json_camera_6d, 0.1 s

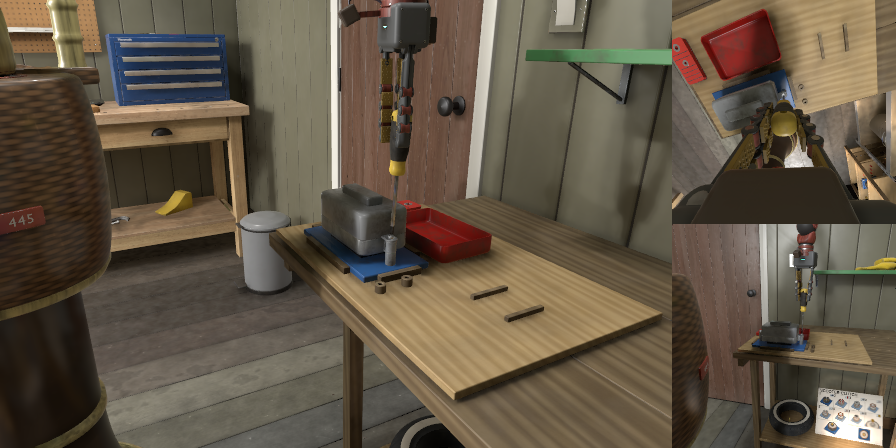R 96 -143 751, 0 94 35, 20 34 -92, 31. Base. Camera 377, 0 -94 -34
{"arm": {"position": [0.096, -0.143, 0.751], "rotation": [0.980, -0.072, 0.187, 0.200, 0.341, -0.919], "gripper": 0.031}, "base": [0.000, 0.000, 0.000]}

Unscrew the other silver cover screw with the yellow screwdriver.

{"arm": {"position": [0.095, -0.143, 0.750], "rotation": [0.951, 0.105, -0.291, -0.309, 0.332, -0.891], "gripper": 0.021}, "base": [0.000, 0.000, 0.000]}
